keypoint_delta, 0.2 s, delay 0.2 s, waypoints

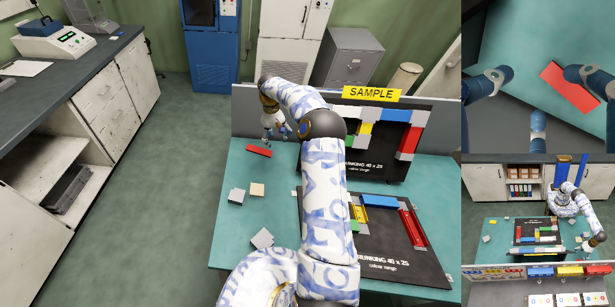R 186 616 614, 23 97 -6, -94 24 26, 58, tips 0 -37 147, 32 19 147, -32 19 146. Base. Camera 1598, 0 76 65, 100 0 0

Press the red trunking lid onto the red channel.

R493500506496502501504499499t500502499i498499499m501499500 B500500500
